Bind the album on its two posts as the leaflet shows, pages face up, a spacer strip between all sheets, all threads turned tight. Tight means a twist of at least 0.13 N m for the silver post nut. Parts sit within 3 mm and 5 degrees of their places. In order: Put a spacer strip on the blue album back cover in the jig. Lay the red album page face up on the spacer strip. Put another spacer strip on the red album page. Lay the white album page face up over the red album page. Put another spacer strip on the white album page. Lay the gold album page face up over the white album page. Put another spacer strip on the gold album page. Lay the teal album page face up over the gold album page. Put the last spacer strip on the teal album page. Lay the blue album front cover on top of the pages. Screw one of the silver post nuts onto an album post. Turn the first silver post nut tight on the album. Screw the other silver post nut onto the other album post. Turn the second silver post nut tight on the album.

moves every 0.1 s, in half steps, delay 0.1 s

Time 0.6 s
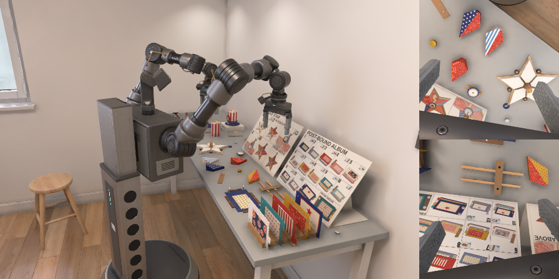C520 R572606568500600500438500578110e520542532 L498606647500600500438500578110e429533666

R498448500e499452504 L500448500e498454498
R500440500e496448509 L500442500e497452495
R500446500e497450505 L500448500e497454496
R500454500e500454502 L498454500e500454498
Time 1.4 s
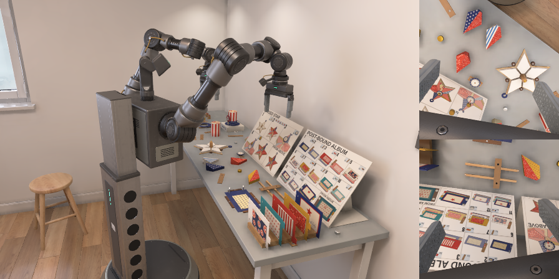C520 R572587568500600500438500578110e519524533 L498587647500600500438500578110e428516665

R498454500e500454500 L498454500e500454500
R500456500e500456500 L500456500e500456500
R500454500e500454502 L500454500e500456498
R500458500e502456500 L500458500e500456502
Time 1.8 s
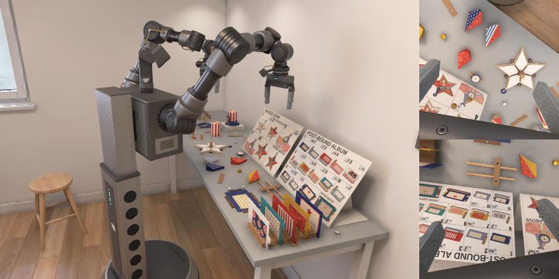C520 R571578568500600500438500578110e519515533 L498578647500600500438500578110e428507665

R500456500e500454500 L500456500e500454500
R500456500e500454500 L500456500e500454502
R498454500e500454498 L500454500e500454500
R498454500e502454500 L498454500e500454502
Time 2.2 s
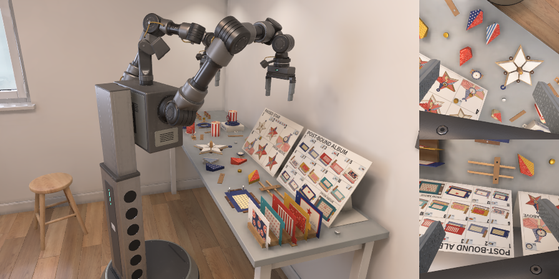C520 R572569568500600500438500578110e519506533 L498569647500600500438500578110e428498665

R500454500e502456500 L498454500e500454500
R500454500e500456500 L500454500e500454500
R500454500e500454500 L500454500e500454500
R498456500e502454498 L500456500e500454502
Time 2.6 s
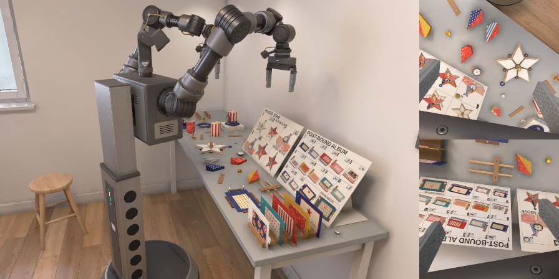C520 R572560568500600500438500578110e519497533 L498560647500600500438500578110e428489666

R500462500e505458493 L498462500e503454505
R500472500e507466493 L500472500e503462505
R500484500e503480495 L500484500e503478504
hold
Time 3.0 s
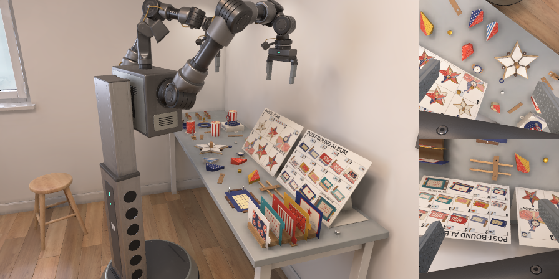C520 R571552568500600500438500578110e520489532 L498552647500600500438500578110e429480666

hold
hold
hold
L497510515500488500460
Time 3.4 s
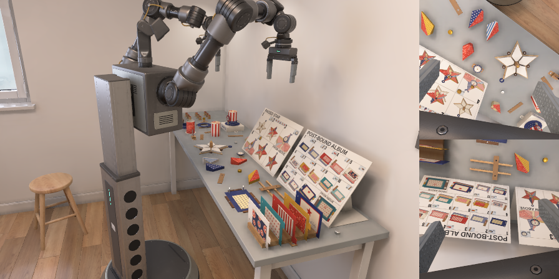C520 R572552568500600500438500578110e520488531 L498552647500600500438500578110e429479666

L496526529500472500460
L494546552500450500460
L492560569500434500460
L490572582500424500460
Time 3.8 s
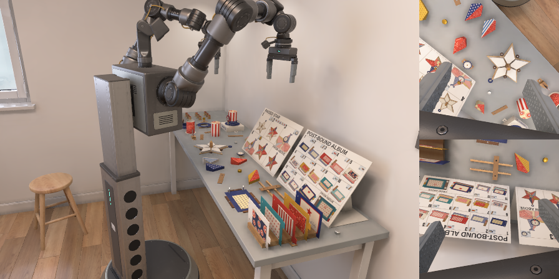C520 R571552567500600500438500578110e520488531 L497558653500600500421500562077e430480672

L488574582500422500467
L488574582500420500500
L490574580500420500500
L490574582502420500500
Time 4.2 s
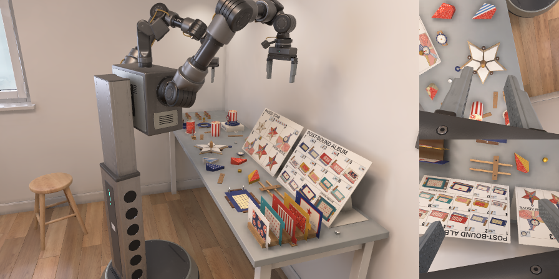C520 R572552568500600500438500578110e520488531 L495573670500600500401500513037e433487689

L491574584502420500500
L488574582500420500500
L488574582500420500500
L488576582500420500500e503548563
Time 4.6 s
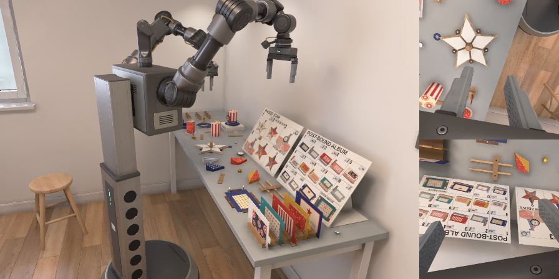C520 R572552568500600500438500578110e520488531 L494588686500600499409500459037e435496704

L488574582502420500500
L490574582502420500500
R500500500 L490574582502420500500
L490574582500420500500
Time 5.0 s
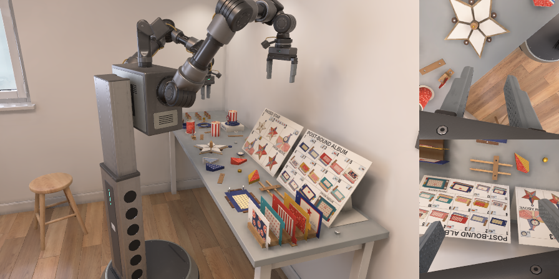C520 R571552568500600500438500578110e520488531 L492602702500600500443500418037e435506716

L489576584500420500500e491576565
L489576584500420500500e490580561
L489576584502420500500
L488574582502420500500
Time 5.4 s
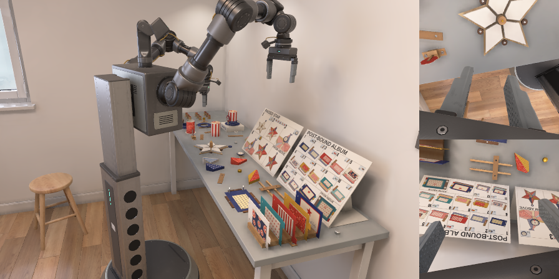C520 R572552568500600500438500578110e520488532 L490617718499600499495499400037e434520728

L490574580502420500500e487578546
L490574580502420500500e486584544
L490576582502420500500e489578535
L490576582502420500500
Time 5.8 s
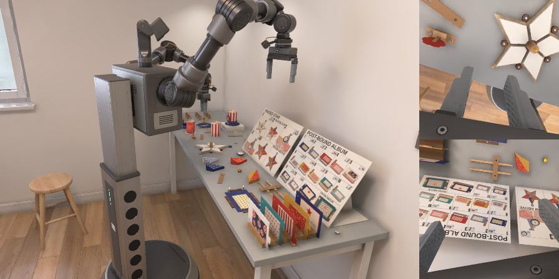C520 R572552568500600500438500578110e520488532 L488632734499600500548500412037e432535737

L490574582500422500500
L490572582502422498500
L490574582502422498500
L490574580502422500500
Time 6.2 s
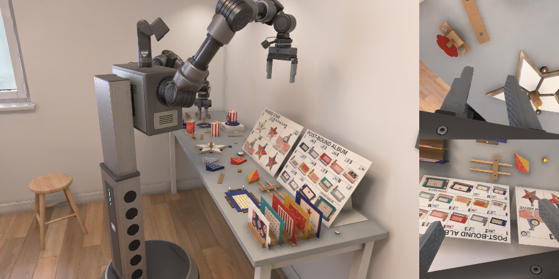C520 R572552568500600500438500578110e520488532 L486647751500600500587500450037e431549742

L491570575500426500500
L494554560502440500500
L496538542502458500500
L500518520502478500500
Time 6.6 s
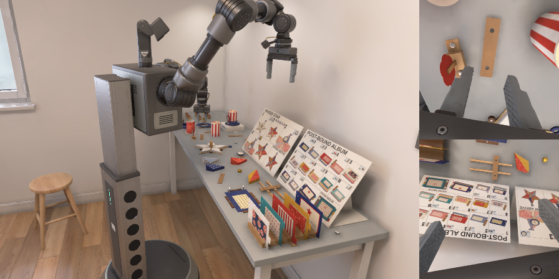C520 R572552568500600500438500578110e520488532 L484660764500600500600500494037e432563742

hold
hold
hold
hold
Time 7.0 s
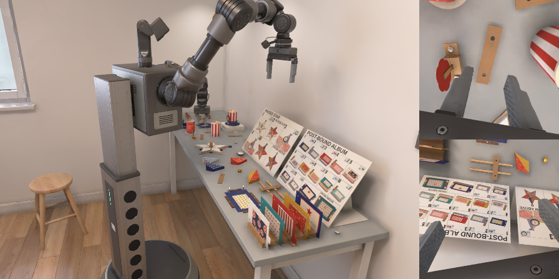C520 R572552568500600500438500578110e520488532 L484661766500600500600500501037e433565742

L499508496
L500518492
L500538488
L500554490
L501568494
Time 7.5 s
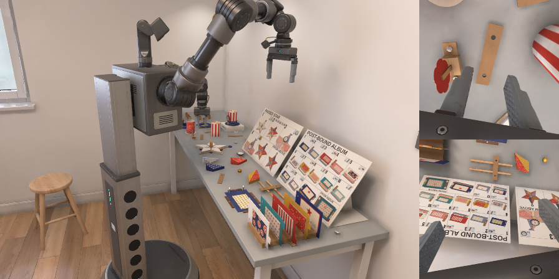C520 R571552568500600500438500578110e520488532 L484665765500600500600500500037e434567742

L500570498
L500568500500500498500
L500558500
L500542500
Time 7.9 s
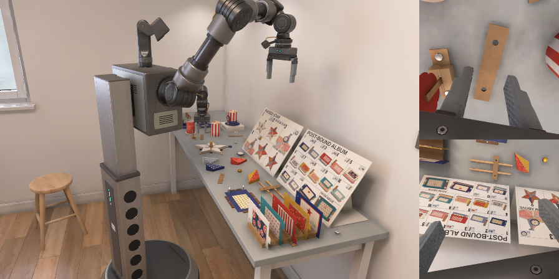C520 R572552568500600500438500578110e520488532 L484678764500600500600500500037e436577740

L502526500
hold
hold
hold
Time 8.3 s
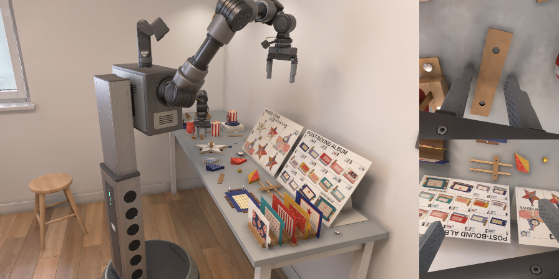C520 R572552568500600500438500578110e520488532 L484684764500600500600500501037e438582738

L498500500500500500463
hold
hold
hold
L500496500
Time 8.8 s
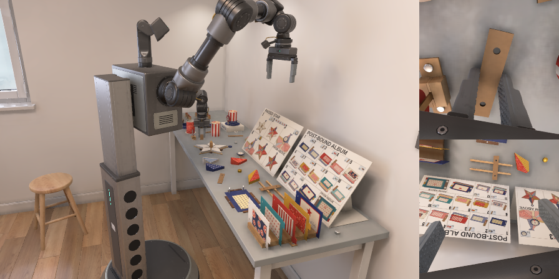C520 R572552568500600500438500578110e520488532 L484684764500600500600500501023e438582738

L500482500
L500460498
L499430496e484440520
L496408491
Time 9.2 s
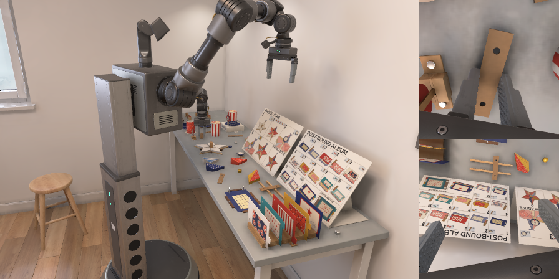C520 R572552568500600500438500578110e520488532 L484681764500600500600500501023e436579739

L488404472
L479418447
L467440419
L459456400
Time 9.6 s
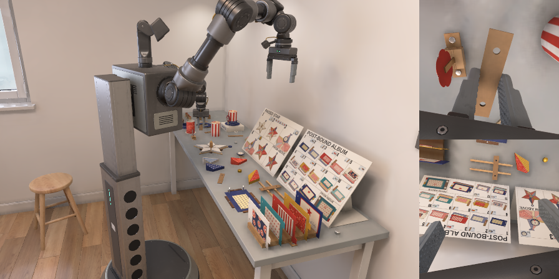C520 R572552568500600500438500578110e520488532 L482664759501600500600499501023e429565744

L456468393
L458472396e467480511
L467480417e486482503
L478486441e494486501
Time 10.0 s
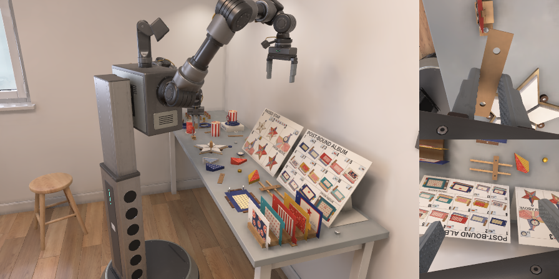C520 R571552568500600500438500578110e520488532 L474656739501600501600499500023e420560748

L488494470e496498501
L496498489
hold
hold
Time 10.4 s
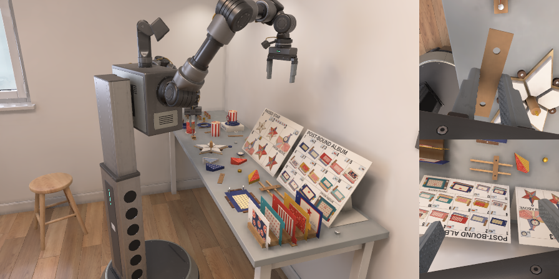C520 R572552568500600500438500578110e520488532 L471655732500600500600500501023e418559748

hold
B500500498
B500500493
B500500486
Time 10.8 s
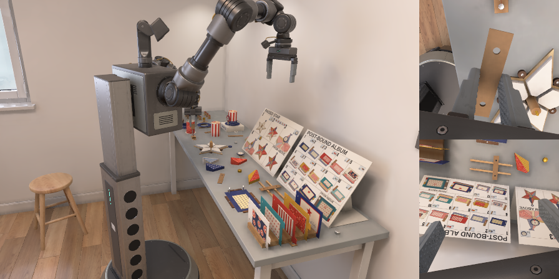C520 R571552568500600500438500578110e520488532 L471654731500600500600500500023e419559748

B500500477
L502500498 B500500469
R499500496 B500500462
B500500455
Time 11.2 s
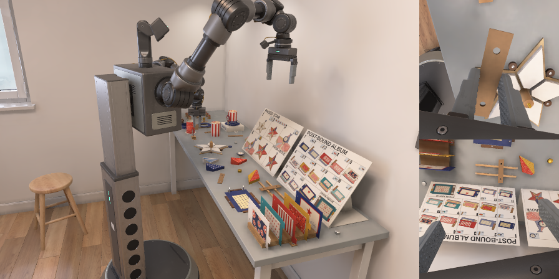C520 R569552559500600500443500582110e515488526 L479655728500600500600500494023e428559747

R499500496 B500500448
L502498500 B500500442
B500500436
L502498498 B500500431
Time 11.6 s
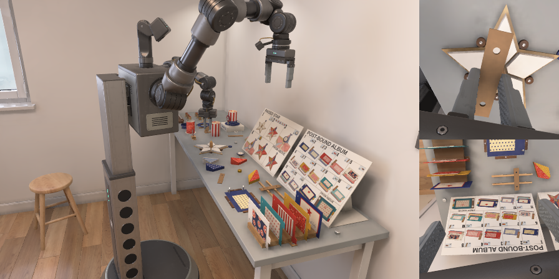C520 R562552536500600500455500589110e504488512 L497655717500600500598500480023e450559744

B500500426
B500500422
R498498498 B500500420
R498498498 B500500417
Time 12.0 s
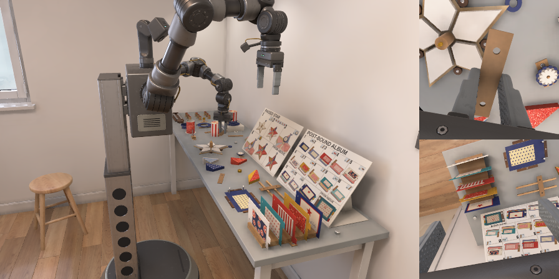C520 R547552507500600500475500597110e484488495 L521655697500600500592500460023e480559733

B500500415
L500500500 B500500412
R498500498 B500500413
B500500412
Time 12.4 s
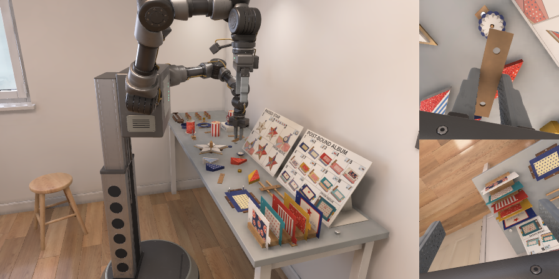C520 R521552478500600500499500600110e458488481 L543655669500600500579500439023e512559714

B500500414
B500500415
B500500418
B500500421
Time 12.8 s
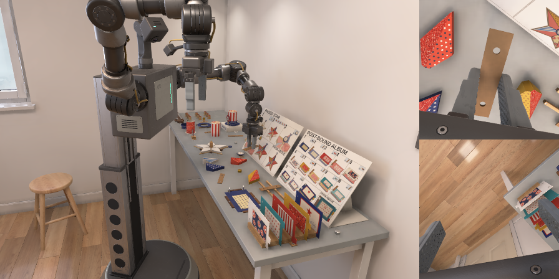C520 R487552455500600500525500597110e427488474 L557655634500600500561500421023e538559686

B500500424
R500500502 B500500429
B500500434
B500500439
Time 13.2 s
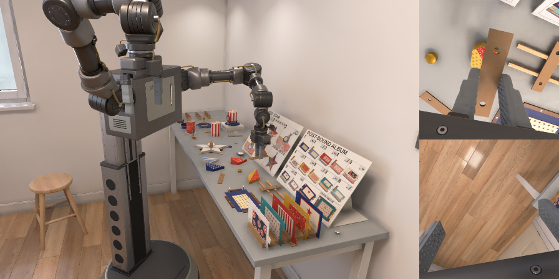C520 R455552443500600500545500589110e400488475 L562655602500600500542500409023e555559657

B500500446
R502498502 L500500502 B500500452
B500500460
L501500504 B500500466
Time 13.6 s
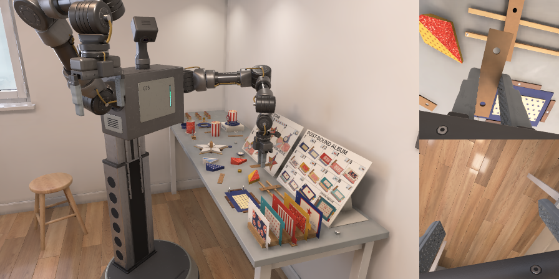C520 R430552438500600500559500581110e381488479 L561654579500600500527500404023e563559633

R502500502 B500500474
B500500482
R504500501 L501500504 B500500490
hold
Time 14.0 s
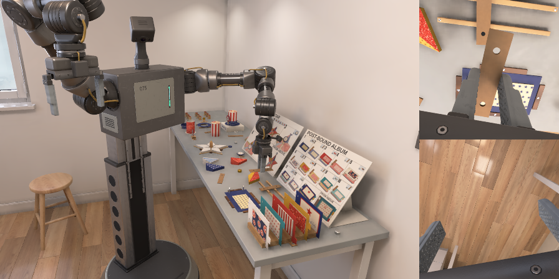C520 R417552438500600500565500576110e372488482 L559654568500600500520500402023e565559622

L500500502
hold
hold
hold
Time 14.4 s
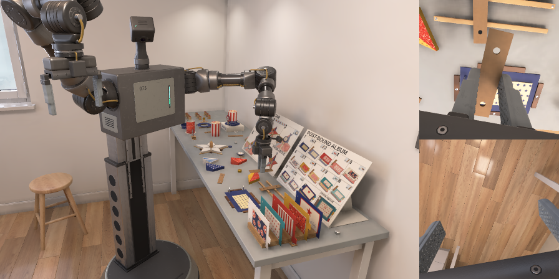C520 R417552438500600500566500575110e372488482 L559655567500600500519500402023e566559621

R487510486504502491460e476510493 L480510494500498500500
R476524472508502480460e446522487 L461524488500494500500
R455544450513504463460e407546474 L428544478500492500500
R441560432517504452460e383578459 L406556470500488500500
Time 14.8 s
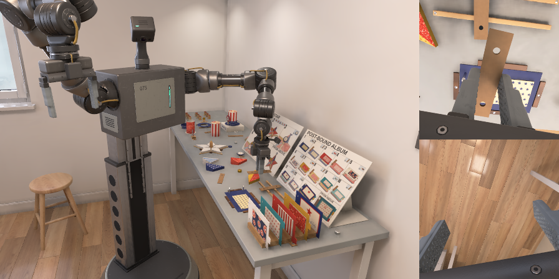C520 R415553436506600502566494575091e367490481 L556657566500600500521500402023e565560619

R436578425519506443460 L404568471502488500500
R442590428517504443467 L421568473502488500500
R459602439515504444500 L450554484500492500500
R473608448513502446500 L476534495
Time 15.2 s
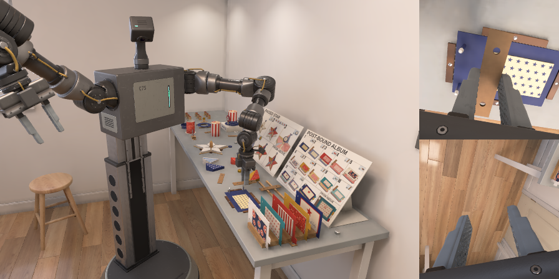C520 R403568422540591513561463570036e345509471 L539669561500600501528501404023e563570608

R488616464514500448500 L496514501
R500620471512500451500
R516626478511498453500 L500500500
R530626486509498455500
